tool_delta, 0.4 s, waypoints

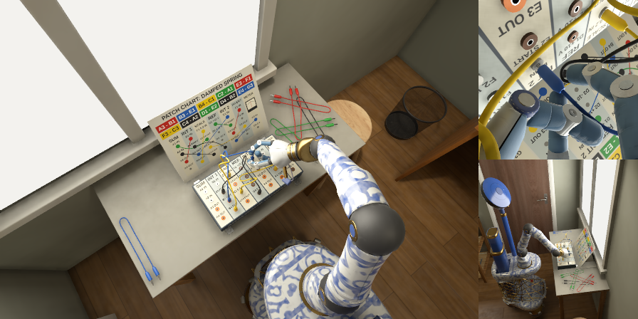R 57 910 369, -76 64 13, -63 -77 10, 26, tips 0 28 102, 15 8 147, -15 9 146. Base. Camera 995, 1 93 37, 100 -1 0

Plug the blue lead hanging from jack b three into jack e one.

R500504493500500500499t500500500i500501500m500500500
